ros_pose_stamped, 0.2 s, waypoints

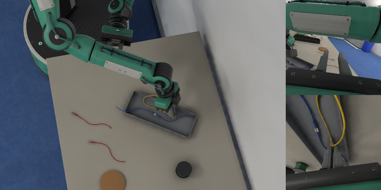R 770 -377 26, 38 -14 -92, -9 98 -18, 4. L 506 -369 170, 45 -89 3, -89 -44 11, 25. Camera 947 -979 1703, -17 33 -93, 84 54 4
right_pose: {position: {x: 0.7705, y: -0.3772, z: 0.0262}, orientation: {x: -0.064, y: 0.977, z: -0.082, w: 0.187}}
right_gripper: {position: 0.0045}
left_pose: {position: {x: 0.5056, y: -0.3690, z: 0.1700}, orientation: {x: 0.610, y: -0.334, z: 0.591, w: 0.410}}
left_gripper: {position: 0.0255}

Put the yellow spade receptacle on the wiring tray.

right_pose: {position: {x: 0.7710, y: -0.3774, z: 0.0286}, orientation: {x: -0.064, y: 0.977, z: -0.082, w: 0.187}}
right_gripper: {position: 0.0155}
left_pose: {position: {x: 0.5055, y: -0.3691, z: 0.1699}, orientation: {x: 0.610, y: -0.334, z: 0.590, w: 0.409}}
